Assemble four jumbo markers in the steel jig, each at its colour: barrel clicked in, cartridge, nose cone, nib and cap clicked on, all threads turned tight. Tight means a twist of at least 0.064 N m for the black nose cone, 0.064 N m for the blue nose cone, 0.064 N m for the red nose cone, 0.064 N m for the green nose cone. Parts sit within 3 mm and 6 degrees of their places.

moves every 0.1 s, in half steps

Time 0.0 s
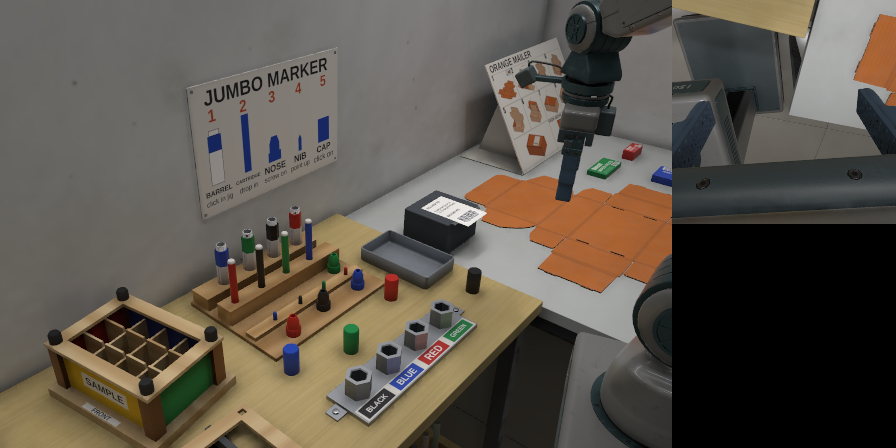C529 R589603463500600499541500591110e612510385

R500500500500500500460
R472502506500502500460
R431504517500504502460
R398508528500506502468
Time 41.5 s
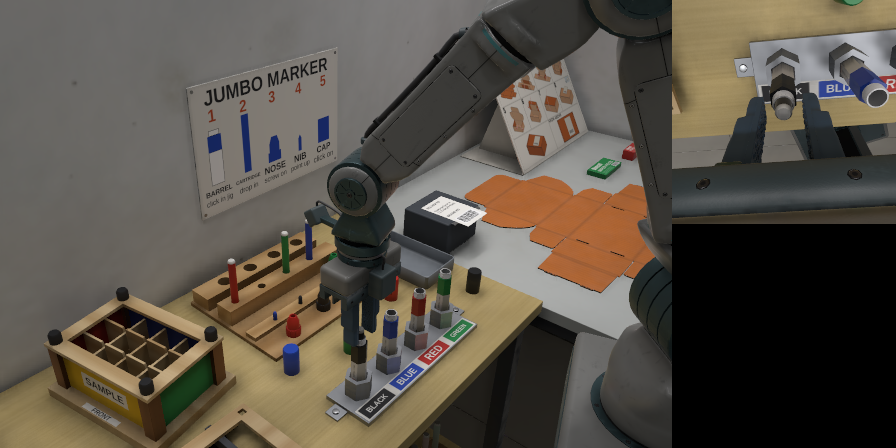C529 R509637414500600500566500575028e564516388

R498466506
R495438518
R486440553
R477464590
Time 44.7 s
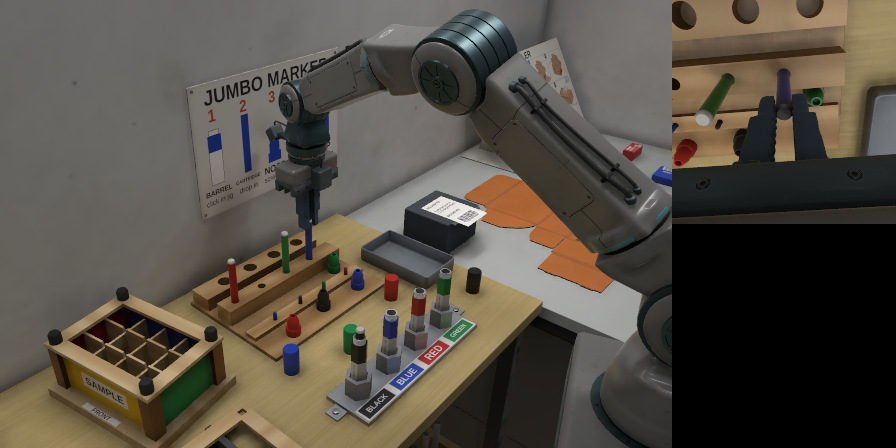C529 R487637492500600500566500575012e537546427

R502434498
R505410492
R512402479
R523414456e532446453
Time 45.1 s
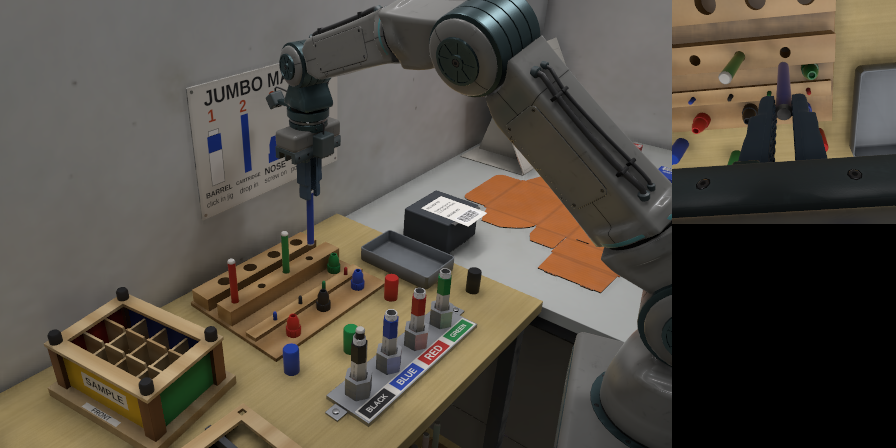C529 R489620489500600500566500575012e541540424

R535428433
R542446416
R545458412
R547472410
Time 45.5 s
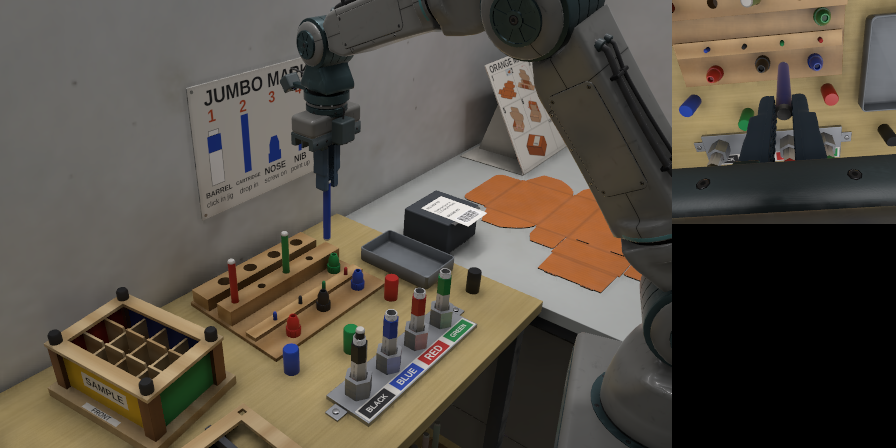C529 R496610475500600500566500575012e551526411

R547478408
R549484406
R551488406
R551494404
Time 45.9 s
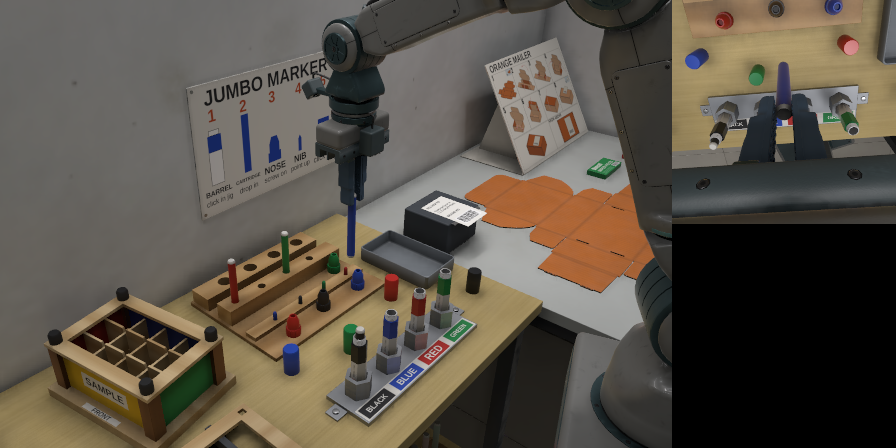C529 R506607456500600500566500575012e566516399

R549500404
R549506404
R547510408
R542520420
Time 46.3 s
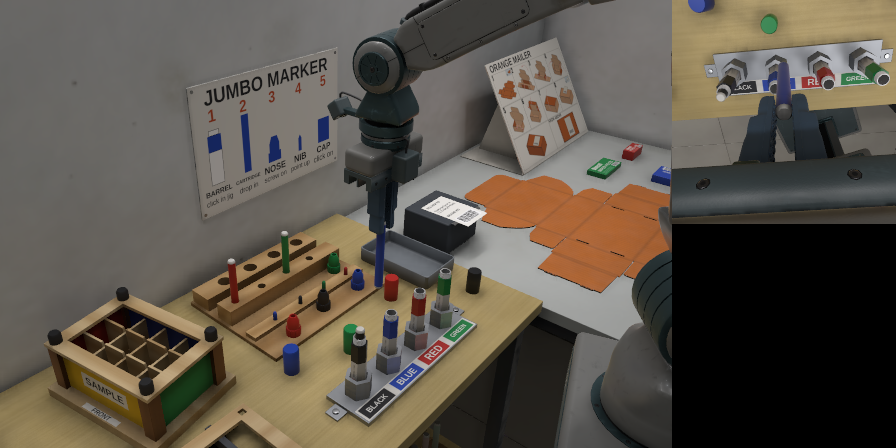C529 R517608434500600500566500575012e582511393

R533526437
R519520464
hold
hold
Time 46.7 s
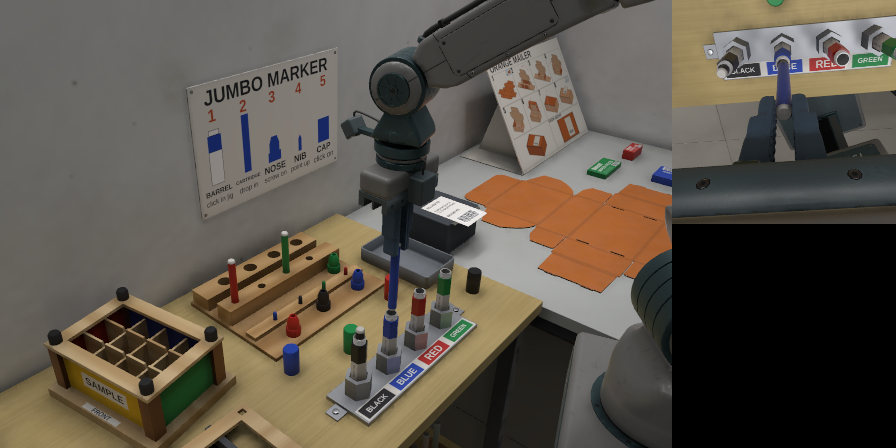C529 R521611428500600500566500575012e588510391

hold
R500500500
R500502500
R500512498
R500524498
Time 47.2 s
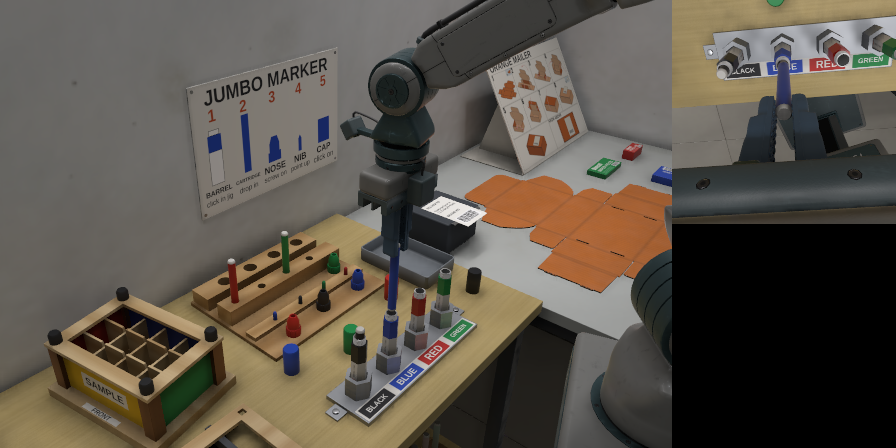C529 R520611428500600500566500575012e588510391

R500546500
R500562500
R498572500
R498574498
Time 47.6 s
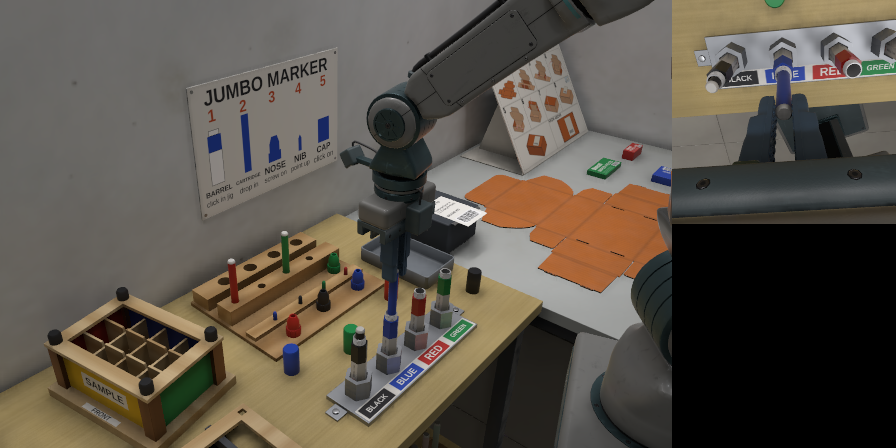C529 R520623427501600500566500575012e580511392

R500574500
R500568500
R500546500
R500520500
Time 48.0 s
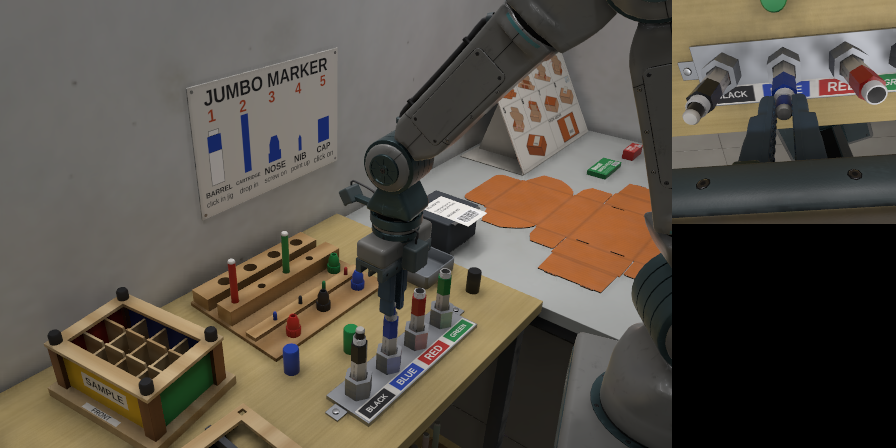C529 R520637427501600500566500575012e570514394

hold
hold
hold
R500500500500500500516
hold
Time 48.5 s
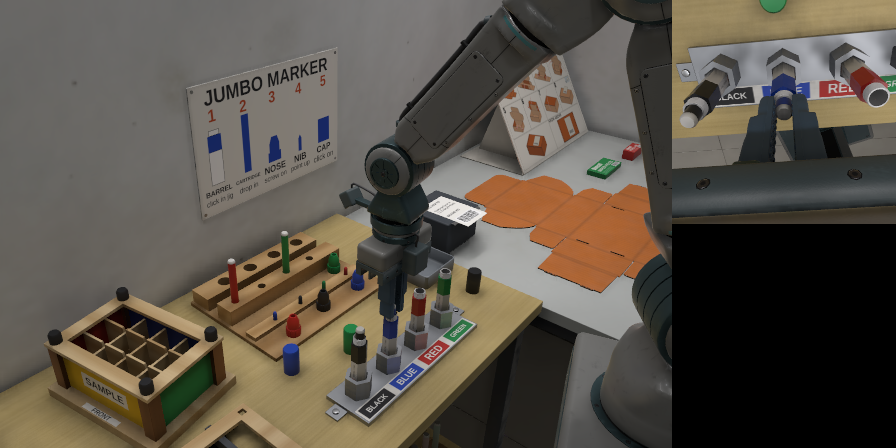C529 R520637427500600500566500575020e570514394

hold
hold
R498482502
R492448505
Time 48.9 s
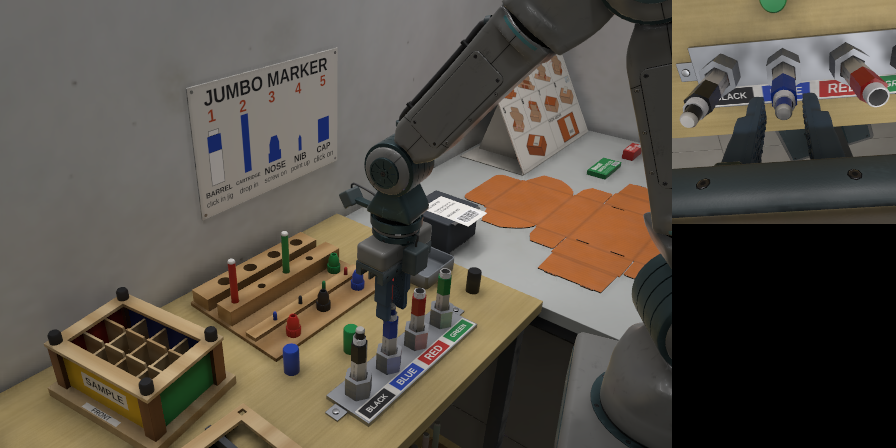C529 R520636427501600500566500575028e571514394

R467436517
R430454534
R401484546
R392498551e405540514
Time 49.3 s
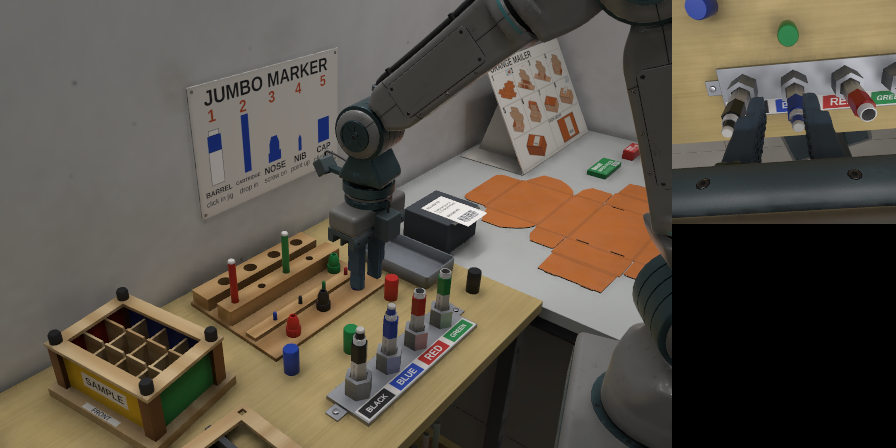C529 R508627433501600500566500575028e567516394

R394502553
R394506553
R394510553
R394512553
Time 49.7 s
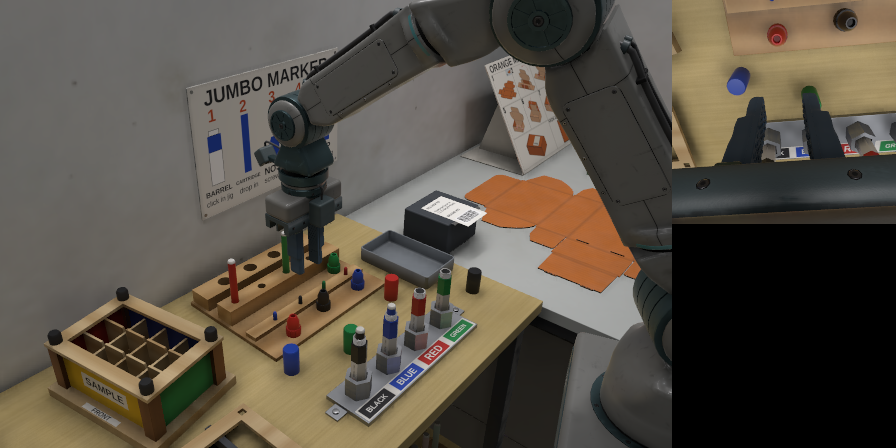C529 R486628444501600500566500575028e548526399

R394514551
R394516551
R403520548
R415524543
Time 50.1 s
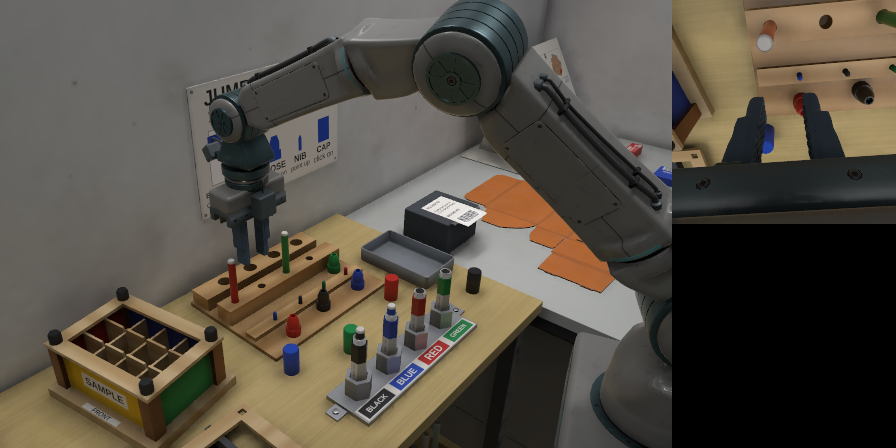C529 R465631455501600500566499575028e532541407

R440520529
R471510514
R494500502500500502500
hold
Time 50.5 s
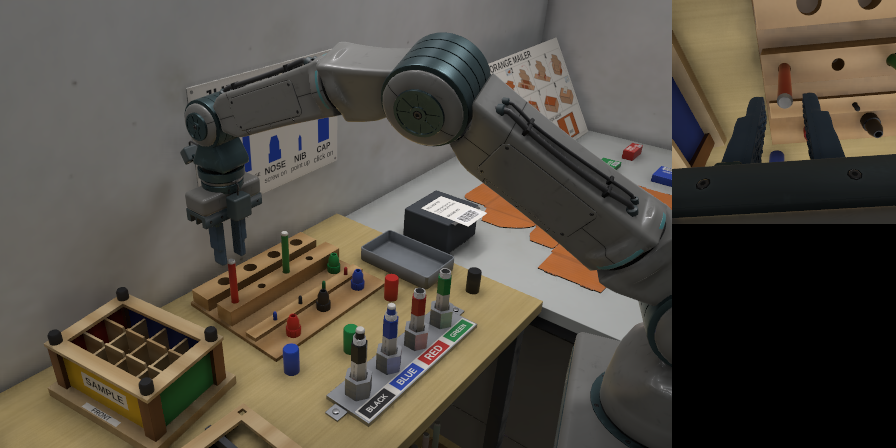C529 R458634458501600500566500575028e527549411

hold
R500514502
R500526502
R500526502
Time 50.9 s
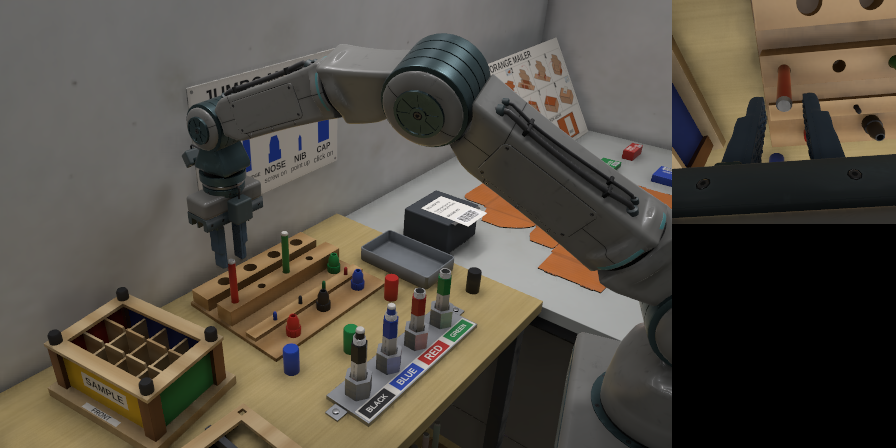C529 R458635458500600500566500575028e526550412

R500514500
R500504500
hold
R500500500500500500482
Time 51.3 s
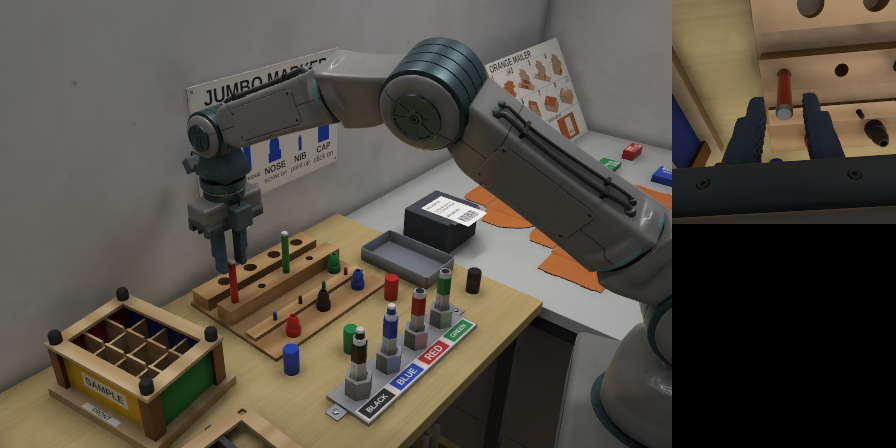C529 R457638459500600500566500575028e526551412

hold
hold
hold
R500494500
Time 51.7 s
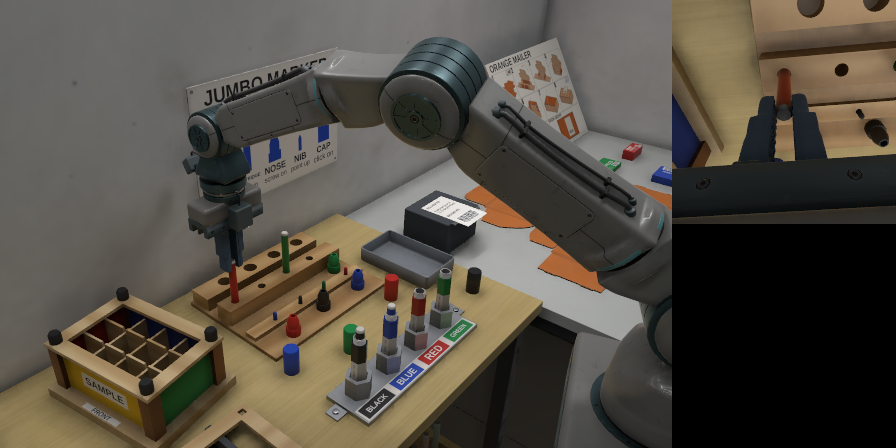C529 R457638458501600500566500575012e526551412

R500466500
R502432500
R514410499
R532410493
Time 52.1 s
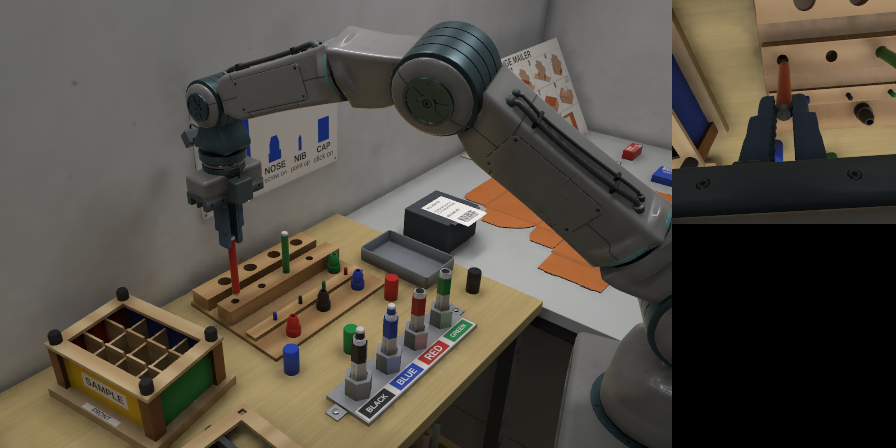C529 R459624458500600500566500575012e529546411

R559428487
R585448481
R600466476e573424462
R604474476
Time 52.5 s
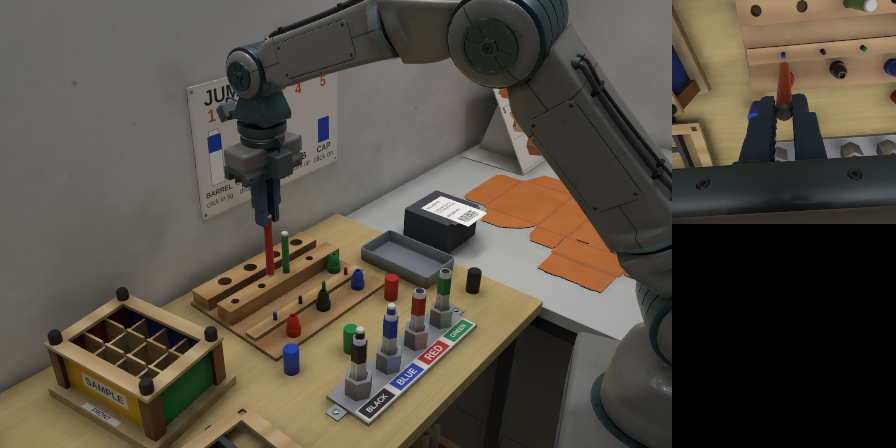C529 R474615455500600500566500575012e542532405

R604480476
R607482478
R607486478
R606488476
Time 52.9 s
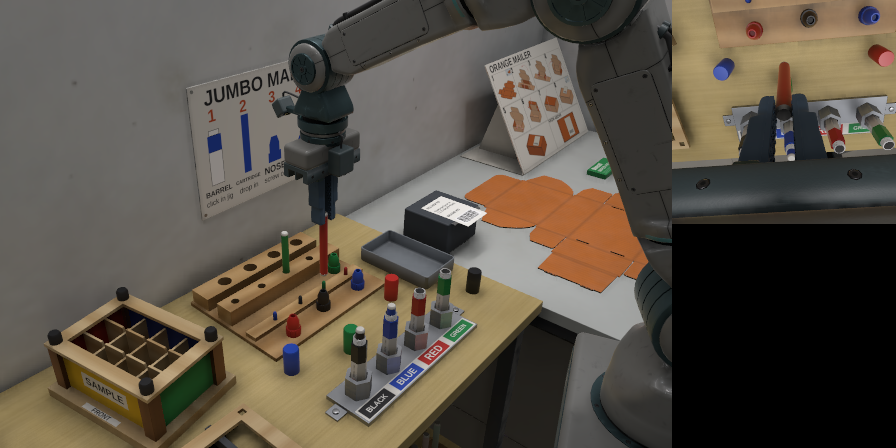C529 R495612450500600500566500575012e559520399

R604492476
R606492476
R606496476
R604498476
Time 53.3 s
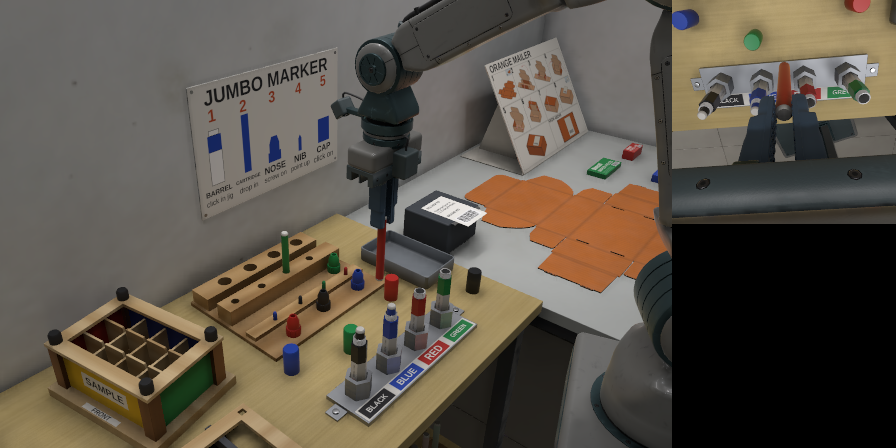C529 R517610445500600500566500575012e578512395

R593504479
R573508484
R542508493
R516502497
